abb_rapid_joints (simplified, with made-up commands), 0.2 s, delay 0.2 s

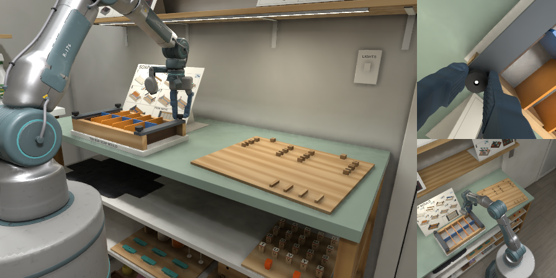R joints 9 29 91 0 59 -23, 603 -93 99, 0 0 -100, -24 97 0, 25. Torso joints 104. Base. Camera -398 -600 359, 89 34 -30, 35 -94 1
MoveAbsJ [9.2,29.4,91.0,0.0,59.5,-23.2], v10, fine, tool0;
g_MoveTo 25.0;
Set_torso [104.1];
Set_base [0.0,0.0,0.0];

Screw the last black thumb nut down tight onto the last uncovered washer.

MoveAbsJ [9.3,30.5,88.9,-0.1,59.9,29.4], v50, fine, tool0;
g_MoveTo 0.1;
Set_base [0.0,0.1,0.0];
